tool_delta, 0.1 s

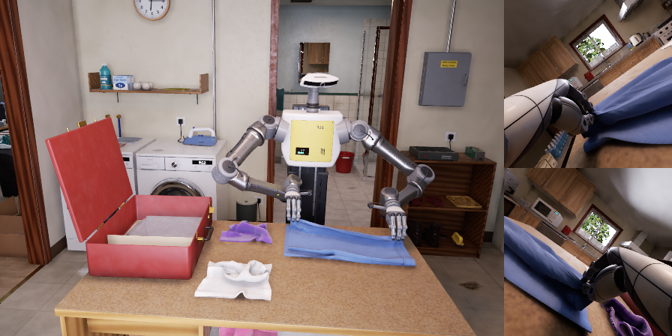R 198 672 1608, -6 79 -61, -8 -62 -78, 0, tips 19 50 132, 26 62 136, 8 61 135, -12 54 131. L 582 682 1455, -6 79 -61, 7 61 79, 0, tips 19 -52 130, 27 -64 136, 7 -62 135, -11 -56 132. Base. Camera 729, 0 27 96, 100 -1 0

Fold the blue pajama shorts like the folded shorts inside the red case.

R500477506493500500500t504533480i494475488m498487493r500500500 L498511506508500500500t503470482i494525488m499514493r500500500 B500500500
